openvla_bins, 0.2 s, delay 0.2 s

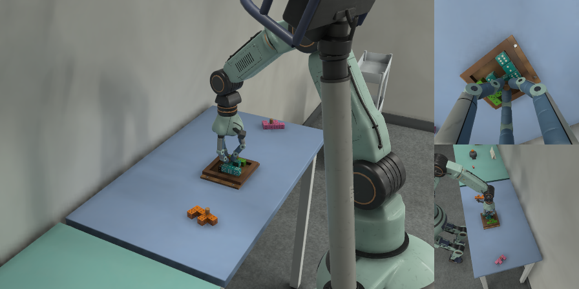R 35 39 1449, 3 89 46, -100 0 7, 8, tips 0 -12 147, 11 6 147, -10 6 146. Base. Camera 1608, 0 -87 -49

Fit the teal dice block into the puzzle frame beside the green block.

128 131 130 128 128 128 0 128 128 128 128 128 128 128 128 128 128 128 128
